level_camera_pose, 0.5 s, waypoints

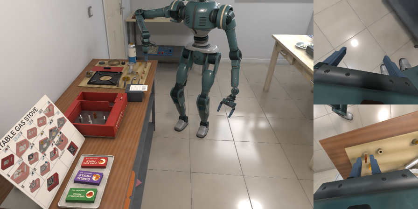R -95 754 1927, 0 100 0, -12 0 -99, 24. L 563 1150 1684, -42 84 -34, -60 2 80, 110. Base. Camera 1618, 0 53 85, 100 1 0
R476689732500600500488500401024 L641787671458584466440502580110 B500500500

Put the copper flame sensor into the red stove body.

R476693732500600500488500401024
